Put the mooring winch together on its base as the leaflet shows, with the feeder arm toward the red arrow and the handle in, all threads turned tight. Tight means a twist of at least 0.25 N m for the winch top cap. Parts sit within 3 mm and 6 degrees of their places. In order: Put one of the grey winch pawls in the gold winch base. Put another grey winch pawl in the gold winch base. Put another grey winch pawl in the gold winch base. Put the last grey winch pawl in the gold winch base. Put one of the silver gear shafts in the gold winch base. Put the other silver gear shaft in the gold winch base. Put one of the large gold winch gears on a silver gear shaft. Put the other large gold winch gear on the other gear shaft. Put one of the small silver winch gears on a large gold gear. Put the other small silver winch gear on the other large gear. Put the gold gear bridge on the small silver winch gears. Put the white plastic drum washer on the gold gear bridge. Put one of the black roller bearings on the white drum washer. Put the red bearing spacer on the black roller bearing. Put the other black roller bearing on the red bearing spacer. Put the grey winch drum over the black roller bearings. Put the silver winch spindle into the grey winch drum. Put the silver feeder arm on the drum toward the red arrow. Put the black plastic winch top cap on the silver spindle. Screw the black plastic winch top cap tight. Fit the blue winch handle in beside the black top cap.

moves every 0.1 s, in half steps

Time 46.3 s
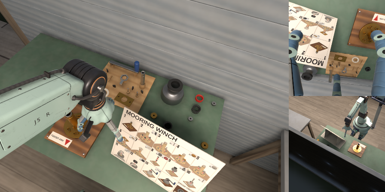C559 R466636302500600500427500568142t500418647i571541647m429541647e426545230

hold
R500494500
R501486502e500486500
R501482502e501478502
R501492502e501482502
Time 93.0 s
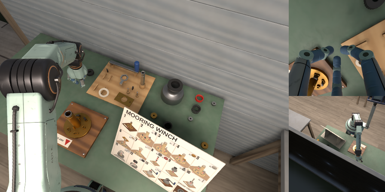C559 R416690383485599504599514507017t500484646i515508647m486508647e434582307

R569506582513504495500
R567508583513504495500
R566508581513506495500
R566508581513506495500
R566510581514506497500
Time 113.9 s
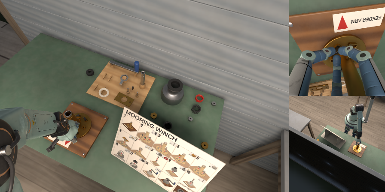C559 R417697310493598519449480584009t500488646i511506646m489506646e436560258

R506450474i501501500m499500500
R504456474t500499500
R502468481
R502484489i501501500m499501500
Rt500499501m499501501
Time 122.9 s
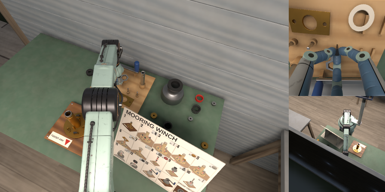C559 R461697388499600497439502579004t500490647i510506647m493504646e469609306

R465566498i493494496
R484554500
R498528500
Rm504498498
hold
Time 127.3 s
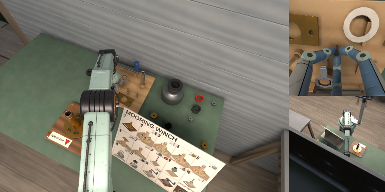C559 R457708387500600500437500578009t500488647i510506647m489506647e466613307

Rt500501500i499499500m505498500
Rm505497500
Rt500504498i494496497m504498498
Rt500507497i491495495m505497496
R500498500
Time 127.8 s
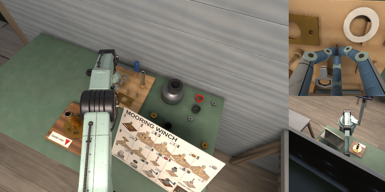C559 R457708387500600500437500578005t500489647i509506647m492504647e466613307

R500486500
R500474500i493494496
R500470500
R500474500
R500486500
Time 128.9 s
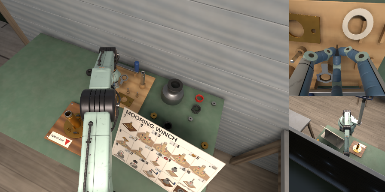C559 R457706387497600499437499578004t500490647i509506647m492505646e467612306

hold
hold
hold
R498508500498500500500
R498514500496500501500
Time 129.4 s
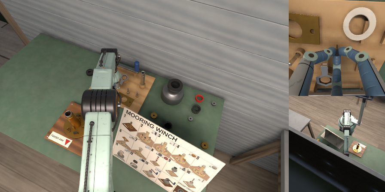C559 R458707387496600499437498578004t500490647i509506647m492505646e467613307

R499512502
Ri494493496m504498498
hold
hold
Rt500503499i497497498m502499499
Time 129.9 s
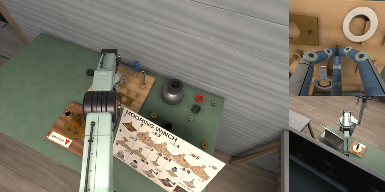C559 R457708388496600498437499578005t500490647i509506647m492505646e467616307

Rt500501500i499500500m500499500
Rt500498500i502501500m498501500
Rt500496500i504502500m496502500
Rt500494499i506503499m494503499
Ri505502499m495503500
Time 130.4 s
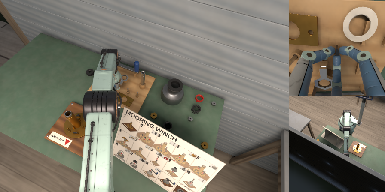C559 R457708388496600498437499578012t500486647i512508647m489506646e467616307

Ri502501499
hold
hold
hold
R500480500
R500460498501502498500
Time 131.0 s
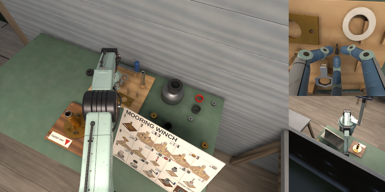C559 R457706388496600498437499578018t500483646i515509646m486508646e467614307

R500452498503508495500t500501500
R500460498503512493500
R500476498
R500492500500502498500
hold
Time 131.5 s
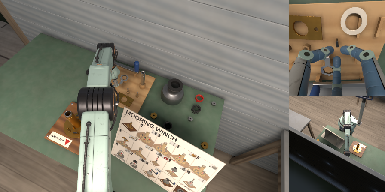C559 R457698387500600500442500582017t500484646i515509646m486508646e466607305

hold
R500522500500502500500
R500542502
R500546502
R500538502
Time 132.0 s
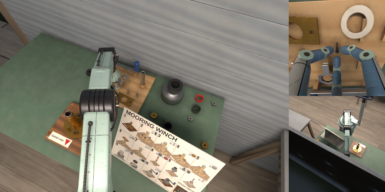C559 R457706387500600500443500582017t500484646i515509646m486508646e466612306

R500522502
hold
hold
hold
Rt500504500i496498500m504498500
hold
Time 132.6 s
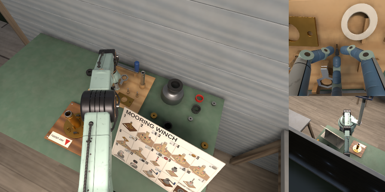C559 R457708388500600500443500582014t500486646i513508646m487508647e466614307

Rt500504500i496498500m504498500
Rt500504500i496497500m504498500
Rt500504500i496497500m504498500
Rt500499500i500499500m504498500
Rt500499500m504497500
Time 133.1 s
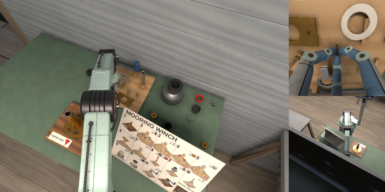C559 R457708388500600500443500582007t500488647i511506647m492505647e466614307

Rt500502499i498498499m501499499
Rt500506498i493496497m504498497
Rt500507497i492496496m504498497
R500492500
R500480500i493495497
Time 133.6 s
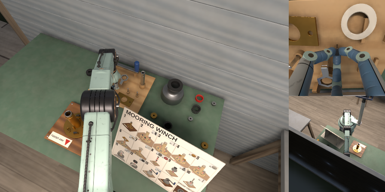C559 R458707388500600500443500582004t500490646i509506647m493504646e466614307

R500472498t500505498i494495497
R500472498
R500478500
R500490500
hold
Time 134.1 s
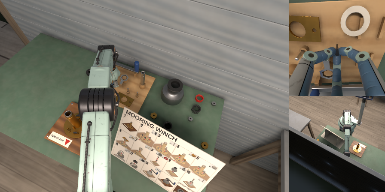C559 R457702388500600500443500582004t500490647i509506647m493504646e466610306

hold
R502518501499500506500
R504532501500500510500
R502526501499500506500
R500508500i494494496
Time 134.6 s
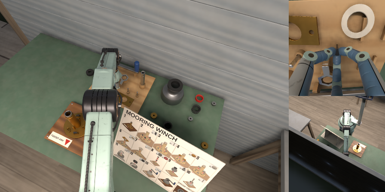C559 R458706388495600499443498582004t500490647i509506647m493504646e468613307

hold
hold
R500508502
R500514502499500502500
R500512500
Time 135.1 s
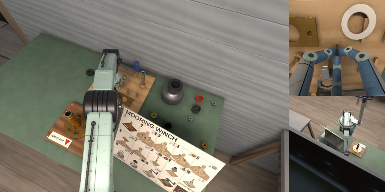C559 R458708388494600499443498582004t500490647i509506647m493504646e468614307

Rt500506497i494494496m505497497
Ri493493495m506497497
Rt500507497i492492495
Rt500505497i494494496m505497497
Rt500502499i498498499m502499499
Rt500499500i501501500m499501500
Rt500497500i503502500m497502500
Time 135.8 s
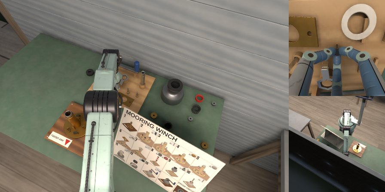C559 R458708388494600499443498582006t500489647i510507647m492505646e468615307

Rt500495500i504502500m495503500
Rt500494500i505502500m494503500
Rt500496500i503501500
hold
hold
hold
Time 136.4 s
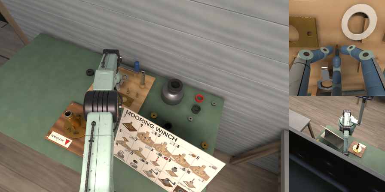C559 R458709388494600499443498582018t500483646i515509647m486508646e468615307

R498478500500502498500
R498458500499502496500
R497454497501504494500
R497462495502506491500
R499476496503506493500
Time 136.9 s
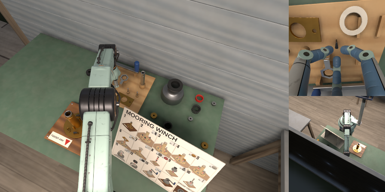C559 R457700387499600500445500584018t500483646i515509647m486508646e466608306

R500492500
hold
R500500500
R500504500500498500500
R500522500500494500500
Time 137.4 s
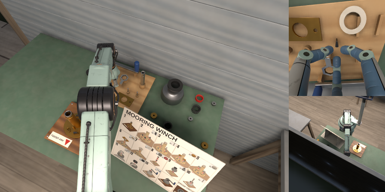C559 R457699387500600500446500584018t500483646i515509647m486508646e466607305

R500540502500492500500
R500544502500494500500
R500538502
R500522500
hold
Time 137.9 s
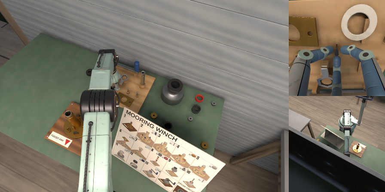C559 R457708387500600500443500582018t500483646i515509647m486508646e466613307

hold
hold
Rt500505500i495497499m503498500
hold
Rt500505500i495497500m503498500
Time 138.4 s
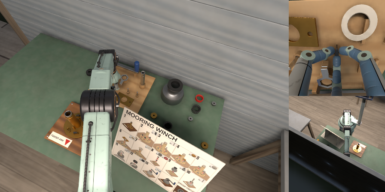C559 R457708387500600500443500582010t500487647i511507646m488507646e466613307

Rt500505500i496498500m504498500
Rt500505500i496498500
Rt500499500i500499500m504498501
Rt500502499i499498499m501500500
Rt500505497i494495496m505497497
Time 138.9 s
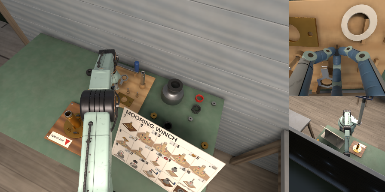C559 R457708387500600500443500582007t500489647i510506647m491505647e466613307

Rt500509496i490494494m507496494
hold
R500498500m506496496
R500486500t500505498i494495497m504497498
R500474500
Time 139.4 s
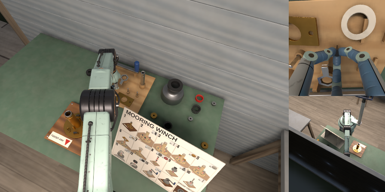C559 R457706387500600500443500582005t500490647i509506647m491505646e466612307

R500470500
R500474500
R500486500
R500494500
hold
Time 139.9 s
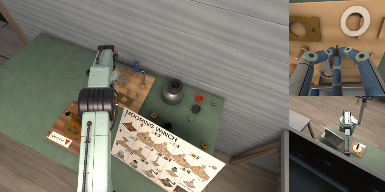C559 R457702387500600500443500582005t500490647i509506647m491505646e466609306

hold
R488474501500492500500
R471446501502484500500
R458424496506478499500
R448414490506472499500
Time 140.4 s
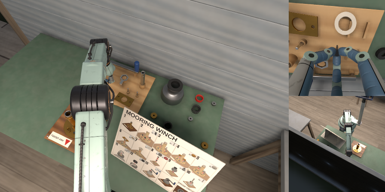C559 R451689387500600503432498574005t500490647i509506647m491505646e463602304

R442414479505468497500
R437420470507468496500
R435432458507468496500
R432442446507468496500
R429452435507466494500
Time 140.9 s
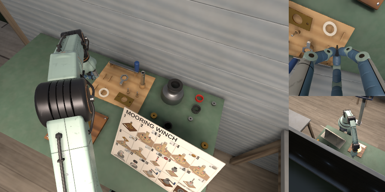C559 R433670376502599511413496549005t500490647i509506647m491505646e456581292

R429464426505468495500
R430478422505470495500
R434488419505472495500
R435496417503472495500
R437500414503472495500t500506497i494494496m505497497
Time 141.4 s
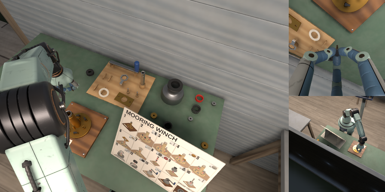C559 R414666354503598517402499522005t500490647i509506647m491505646e450565277

R441506413505474495500
R444510412504474493500
R448516410504472493500
R454522408504470493500
R471538410504470491500
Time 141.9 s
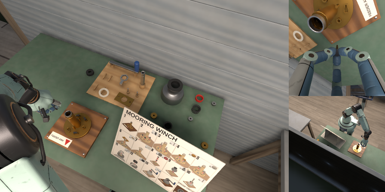C559 R400670330505597524400506495005t500490647i509506647m491505646e444557264

R490554414504472491500
R509568426504474493500
R520572444504478493500t500507497i493493496m506497497
R520568471501486496500i492493495
R516556496500494498500m506496497
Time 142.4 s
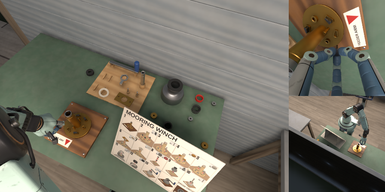C559 R403688315506596528404513476005t500490647i509506647m492505646e440558262

R510532506
R502510501t500507496
hold
hold
R472500494494500501500
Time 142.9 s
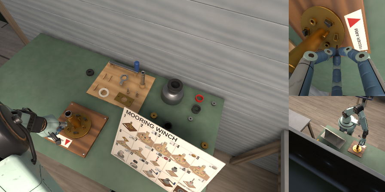C559 R403690315506596527404513476004t500490646i509506647m492505646e438560264

R442502489488500503500
R420508490480500503500
R408514501474500504500
R414528528475500506500
R433540555475500506500
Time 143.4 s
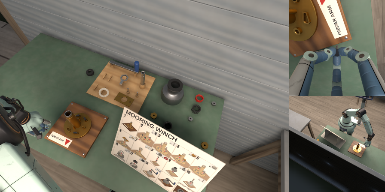C559 R381695317503600508403505475004t500490646i509506647m492505646e428570269

R453548571477500506500
R469550571481500505500
R483552549489500505500
R493548524
R499528506500500502500
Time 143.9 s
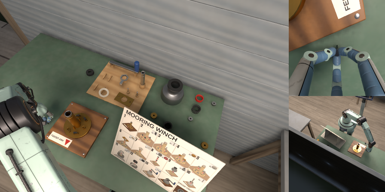C559 R375708330500600495403499475004t500490646i509506647m492505646e422591283

hold
R500500502
hold
hold
R500508500
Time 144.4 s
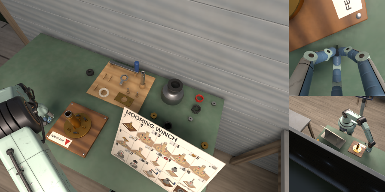C559 R375709330500600495403499475004t500490646i509506647m492505646e422592283

R500514500498502500500
R500510502
hold
hold
hold
Rt500504498i496496497m503498498
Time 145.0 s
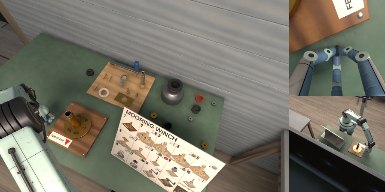C559 R375711330500600494403498476004t500490646i509506647m492505646e422593284

Rt500501500i499500500m501500500
Rt500498500i502501500m498501500
Rt500496500i504502500m496502500
Rt500494500i505502500m495503500
Rt500495500i504502500
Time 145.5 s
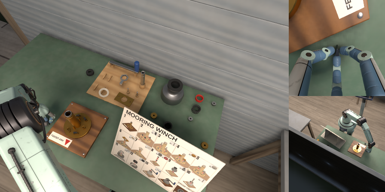C559 R375711330500600494403498476014t500485647i513508647m488507646e422593284

Rt500497500i502501500
hold
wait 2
R500480500
R500458498502502500500
R501452496506508499500
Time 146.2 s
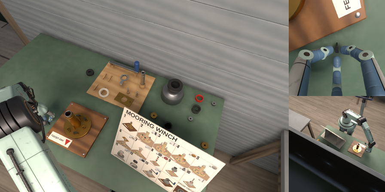C559 R375706330500600495403498476018t500483647i514509647m486508646e423590282

R501458496510510500500
R501476498508508500500
hold
hold
hold
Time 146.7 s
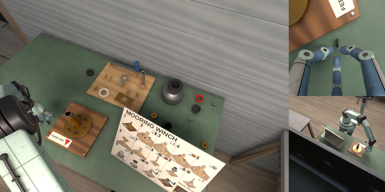C559 R375701330500600500402500482018t500483647i514509647m486508646e424585280

R498520500500500498500
R498540500498502499500
R498546500
R500538500
R500522500
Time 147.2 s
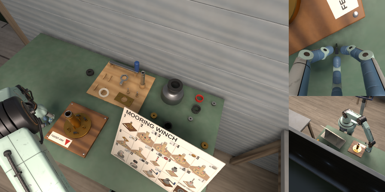C559 R375709330500600499402500482018t500483647i514509647m486508646e422591282

hold
hold
hold
Rt500505500i495497500m504498500
hold
Rt500505500i495497500m504498500
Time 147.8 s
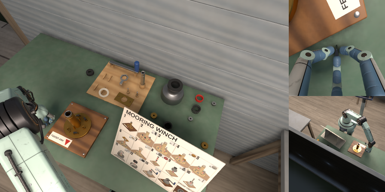C559 R375710330500600499402500482012t500486647i511507647m488507647e421591282

Rt500505500i495497500m504497500
Rt500505500i495497500m504497500
Rt500500499i499499499m502498500
Rt500504497i495496496m504498497
Rt500507495i491494493m508495494
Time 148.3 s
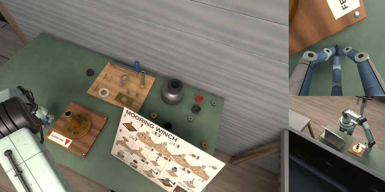C559 R375710330500600499402500482007t500488647i509506647m490505647e421591282

R500492500t500508496m508496495
R500478500
R500472500t500507497
R500472500
R500480500
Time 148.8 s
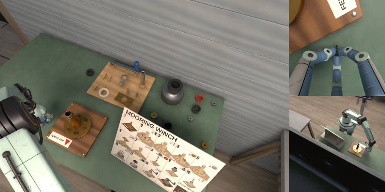C559 R375705330500600499402500482005t500489646i508505646m491505646e423588281

R500490500
hold
hold
hold
R520488489506500499500
